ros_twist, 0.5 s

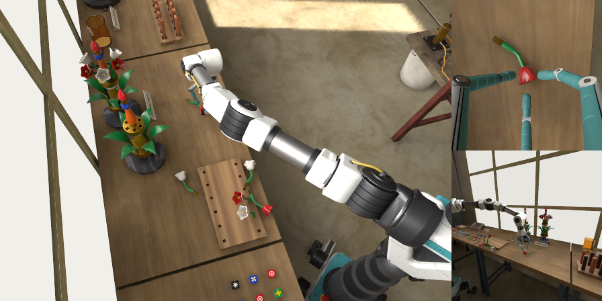R -148 -909 57, 0 -15 -99, -33 93 -14, 41, tips 0 -27 199, 23 14 200, -24 14 199. Base. Camera 535 -295 1289, -40 -29 -87, -60 80 1

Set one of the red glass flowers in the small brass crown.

twist: {linear: {x: 0.001, y: -0.009, z: -0.054}, angular: {x: -0.02, y: 0.01, z: 0.00}}
gripper: {position: 0.042}
thumb: {thumb_x: 0.000, thumb_y: 0.000, thumb_z: 0.000}
index: {index_x: 0.000, index_y: 0.000, index_z: 0.000}
middle: {middle_x: 0.000, middle_y: 0.000, middle_z: 0.000}
cmd_vel: {linear: {x: 0.000, y: 0.000}, angular: {z: 0.000}}
